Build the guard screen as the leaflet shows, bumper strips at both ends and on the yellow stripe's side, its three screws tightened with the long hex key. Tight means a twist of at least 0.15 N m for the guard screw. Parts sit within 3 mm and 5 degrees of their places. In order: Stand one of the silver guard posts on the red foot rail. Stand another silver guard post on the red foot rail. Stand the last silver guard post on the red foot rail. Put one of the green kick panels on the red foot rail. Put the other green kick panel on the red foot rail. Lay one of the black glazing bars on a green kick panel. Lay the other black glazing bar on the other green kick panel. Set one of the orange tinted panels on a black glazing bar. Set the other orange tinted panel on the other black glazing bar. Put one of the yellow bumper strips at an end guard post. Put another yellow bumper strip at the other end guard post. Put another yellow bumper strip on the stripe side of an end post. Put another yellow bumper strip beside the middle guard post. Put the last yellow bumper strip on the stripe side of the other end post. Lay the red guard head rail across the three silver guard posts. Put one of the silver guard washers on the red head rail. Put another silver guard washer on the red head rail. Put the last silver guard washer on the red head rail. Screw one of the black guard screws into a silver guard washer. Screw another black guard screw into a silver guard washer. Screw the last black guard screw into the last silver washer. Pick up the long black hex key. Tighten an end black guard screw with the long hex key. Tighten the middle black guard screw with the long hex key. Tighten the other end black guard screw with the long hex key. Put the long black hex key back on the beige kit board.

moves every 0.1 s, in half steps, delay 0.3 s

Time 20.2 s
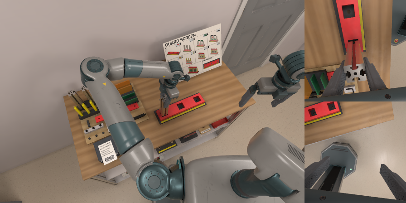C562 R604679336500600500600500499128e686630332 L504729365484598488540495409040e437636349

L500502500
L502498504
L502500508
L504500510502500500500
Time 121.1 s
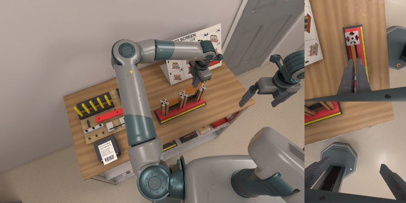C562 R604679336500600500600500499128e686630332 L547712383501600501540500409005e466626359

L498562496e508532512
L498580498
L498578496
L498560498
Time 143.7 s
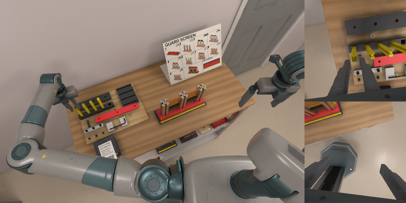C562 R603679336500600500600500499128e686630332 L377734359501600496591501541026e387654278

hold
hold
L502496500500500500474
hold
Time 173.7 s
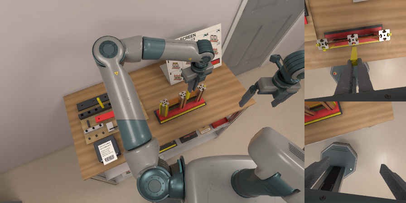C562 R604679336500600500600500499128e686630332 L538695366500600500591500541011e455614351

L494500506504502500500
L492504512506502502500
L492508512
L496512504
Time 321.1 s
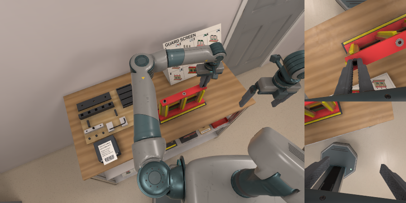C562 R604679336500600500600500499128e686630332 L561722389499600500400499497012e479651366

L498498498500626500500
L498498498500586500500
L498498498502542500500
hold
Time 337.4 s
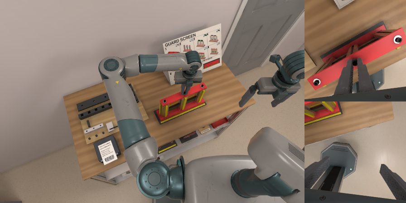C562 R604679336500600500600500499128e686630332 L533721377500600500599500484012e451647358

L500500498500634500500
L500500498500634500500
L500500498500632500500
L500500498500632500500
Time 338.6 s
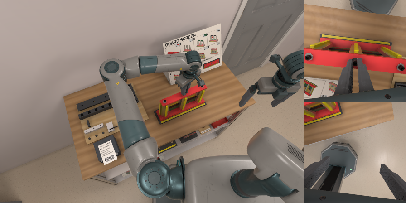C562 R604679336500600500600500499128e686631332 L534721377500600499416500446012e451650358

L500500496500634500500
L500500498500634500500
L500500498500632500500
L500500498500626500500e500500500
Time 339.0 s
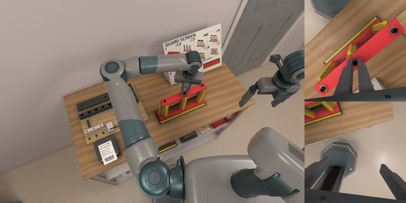C562 R604679336500600500600500499128e686630332 L534721377500600500403500526012e451651358

L498500498500586500500
L498500498502544500500
hold
hold
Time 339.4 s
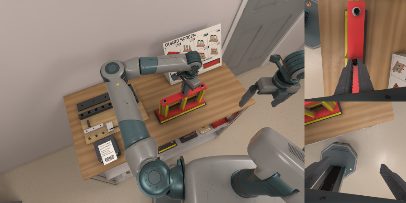C562 R604679336500600500600500499128e686631332 L534721377500600500453500588012e451652359

hold
L500498498500500500510
hold
L498498498
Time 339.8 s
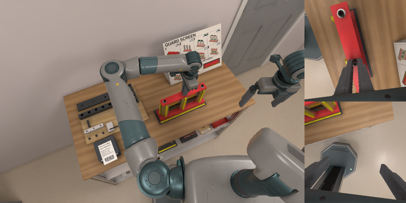C562 R604679336500600500600500499128e686631332 L534721377500600500471500596012e451652358

hold
L498498496500492500500
L498498496500454500500
L498498498500410500500
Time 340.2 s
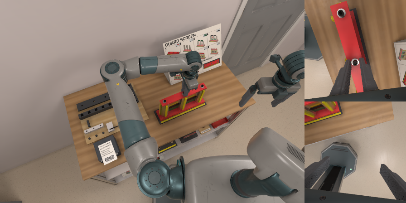C562 R604679336500600500600500499128e686631332 L534721377499600500471500596022e451652358

L498498498500378500500
L500498498500368500500
L500498498500366500500
L500498498500368500500
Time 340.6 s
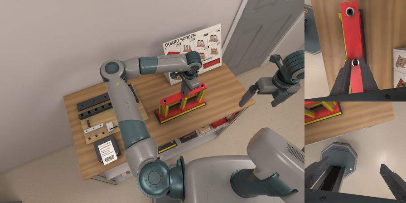C562 R604679336500600500600500499128e686631332 L533721376499600500448500586022e451652358

L498498498500368500500e500492500
L498498496500366500500
L498498496500366500500
L500500496500366500500
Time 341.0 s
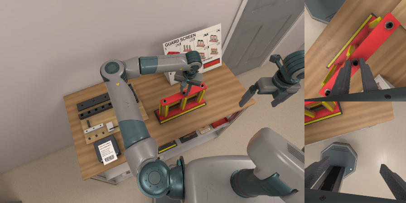C562 R604679336500600500600500499128e686631332 L534721377499600499402500520022e451652358

L500498498500368500500
L498498498502368500500e502492500
L498498498502366500500
L498498498502366500500
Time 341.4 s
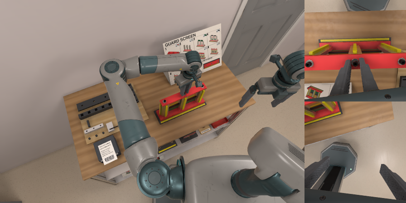C562 R604679336500600500600500499128e686631332 L534721376500600499420499440022e451650358

L500498498500366498500
L500498498500368498500
L498498498500368500500e502490500
L498498498500366500500
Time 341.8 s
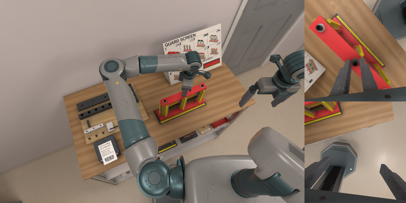C562 R604679336500600500600500499128e686630332 L533721376500600500491500400022e451649358

L498498498500366500500
L500498496500366500500
L500498498500368500500
L500498498500368500500e502488500
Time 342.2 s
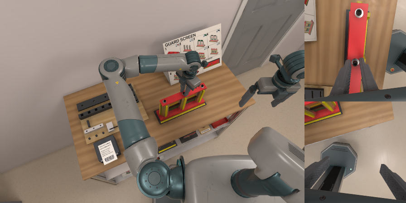C562 R604679336500600500600500499128e686630332 L533721377500600500568500426022e450648358

L498500498500366500500
L498498498500366500500
L498498498500366500500
L498498498500368500500
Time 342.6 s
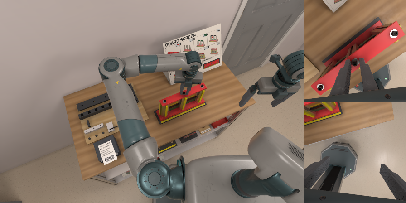C562 R604679336500600500600500499128e686630332 L534721377500600500600500501022e451647358

L498498498500368502500
L498498498500374502500e508488502
L500498498500412500500
hold
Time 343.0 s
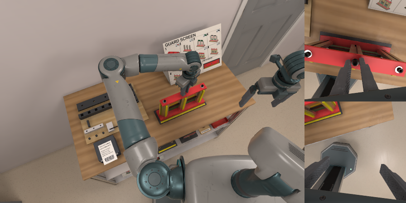C562 R604679336500600500600500499128e686630332 L533721377500600500566500575022e451645358

L500498496500488500500
L498498496500498500478
hold
hold
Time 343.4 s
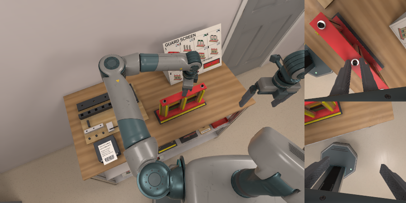C562 R604679336500600500600500499128e686630332 L534721377500600500514500599022e451643358

hold
L498498498500508500500
L498498498500546500500
L498498498500590500500
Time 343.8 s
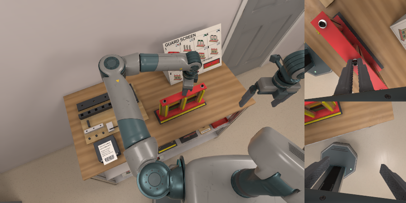C562 R604679336500600500600500499128e686630332 L534721376500600500513500599012e451643358

L498498498500620500500
L500498498502632500500
L500498498502634500500e498506500
L500500498500634500500
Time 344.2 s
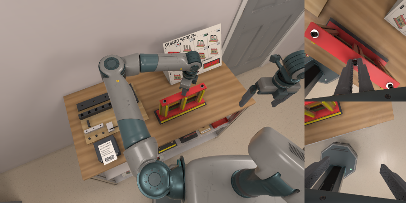C562 R604679336500600500600500499128e686630332 L533721376500600500546500589012e451644358

L500498498500632500500
L500500498500632498500
L500500498500634498500
L498500498500634498500e498508500
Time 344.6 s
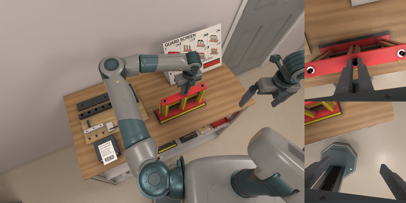C562 R604679336500600500600500499128e686631332 L533721376500600500597500525012e451646358

L500500498500634498500
L500500498500632498500
L500500498500634500500
L500500498500634500500
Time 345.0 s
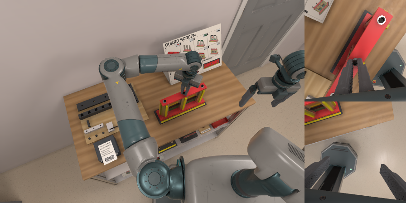C562 R604679336500600500600500499128e686630332 L533721376500600500584500445012e451647358

L500500498500634500500e504506502
L500500498500632498500
L500500496500632498500
L500500496500634500500
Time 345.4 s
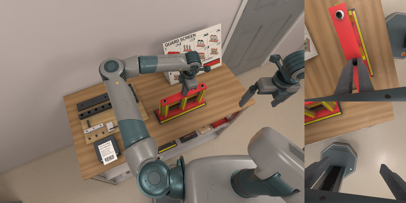C562 R604679336500600500600500499128e686630332 L533721377500600500515500401012e451649358

L500500496500634500500
L500500498500634500500e504504502
L500500498500632500500
L500500498500634500500
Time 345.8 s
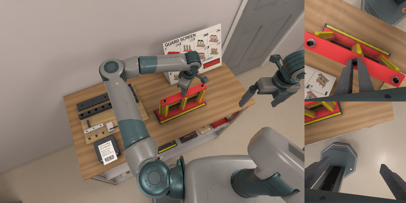C562 R604679336500600500600500499128e686630332 L533721376500600500437500422012e450650358

L500500498500634500500
L498500498500634500500
L498500498500632500500
L498500498500632500500e500500500
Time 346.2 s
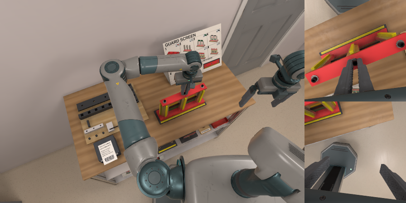C562 R604679336500600500600500499128e686630332 L533721376499600500400499495012e451651358

L500500498500634500500
L500500496500626500500
L500500496500588500500
hold
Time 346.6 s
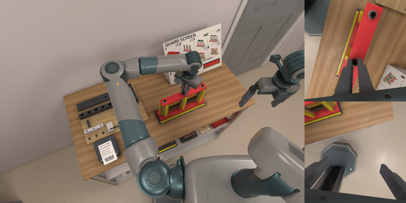C562 R604679336500600500600500499128e686630332 L533721377499600500429500571012e451652358

L498500498
hold
hold
hold
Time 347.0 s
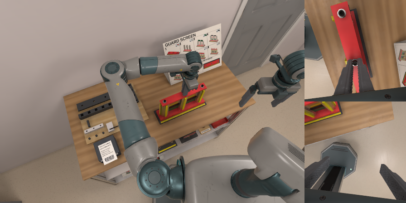C562 R604679336500600500600500499128e686631332 L534721376499600500471500596012e451652359

L498498498500500500510
hold
hold
hold
L500498496500492498500
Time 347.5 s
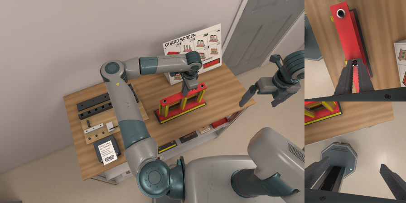C562 R604679336500600500600500499128e686631332 L533721377499600500471500596017e451652358

L500498496500452498500
L498500498500408500500
L498498498500380500500
L498498498500370500500e500496500
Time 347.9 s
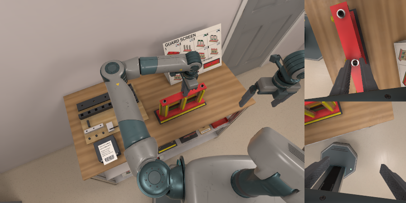C562 R604679336500600500600500499128e686631332 L533721377499600500470500595022e451652358

L500498498500368500500
L500498498500366500500
L500500498500366500500e500494500
L498498498500366500500
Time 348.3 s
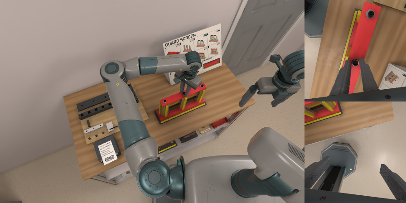C562 R604679336500600500600500499128e686630332 L533721376500600500419500558022e451652358

L498498498500366500500
L498498496500366500500
L500498496500368500500
L500498498500368500500e500494500
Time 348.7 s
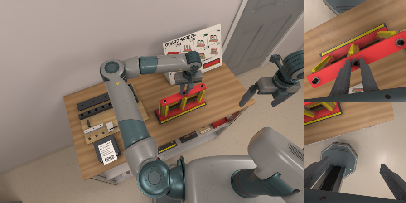C562 R604679336500600500600500499128e686630332 L534721377500600499402500478022e451651358

L500498498500368500500
L498498498500366500500
L498500496500366500500
L498500498502366500500e502494500
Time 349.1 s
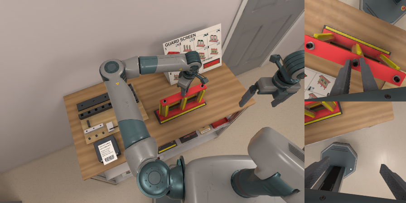C562 R604679336500600500600500499128e686630332 L534721376500600499451499413022e451650358

L498498498502366500500
L500498498500368500500
L500498498500368500500
L498498498500366500500e502492500
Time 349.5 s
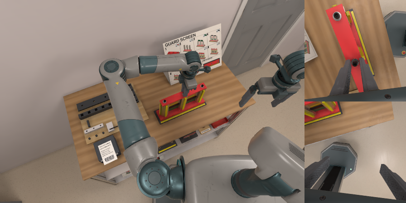C562 R604679336500600500600500499128e686630332 L534721376500600500532499405022e450649358

L498498498500366500500
L498498498500366500500
L500498498500368500500
L500498498502368500500
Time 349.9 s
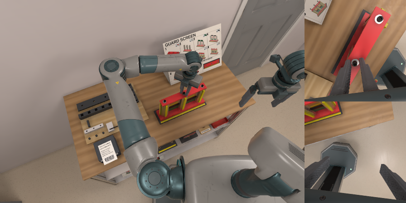C562 R604679336500600500600500499128e686630332 L534721377500600500592500460022e451648358

L498498498502366500500e502490500
L498498496500366500500
L498498496500366500500
L500498496500374500500
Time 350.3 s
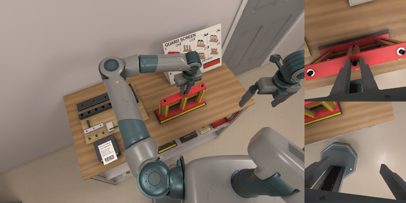C562 R604679336500600500600500499128e686630332 L534721377500600500591500541022e451647358

L498498498500414500500
L498498498500458500500
hold
L500500498500498500478
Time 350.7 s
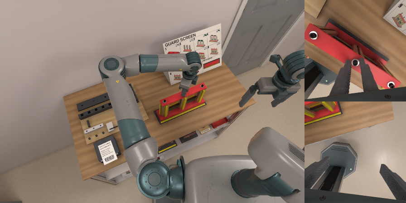C562 R604679336500600500600500499128e686630332 L533721376500600501531499595022e451645358

hold
hold
hold
L498498498500508500500
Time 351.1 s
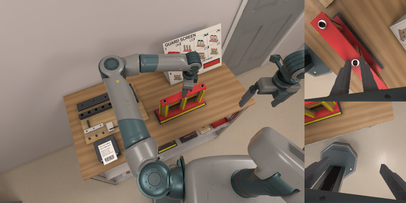C562 R604679336500600500600500499128e686630332 L533721376500600501513500599017e451645358

L498498498500546500500e500498500
L498500498500590500500
L500500498500620500500
L500500498500632500500
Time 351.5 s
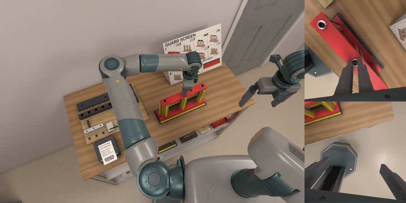C562 R604679336500600500600500499128e686630332 L533721377500600500516500599011e451645358

L500500498500634500500
L498500498500634500500e498508500
L498500498500632500500
L500500498500632500500
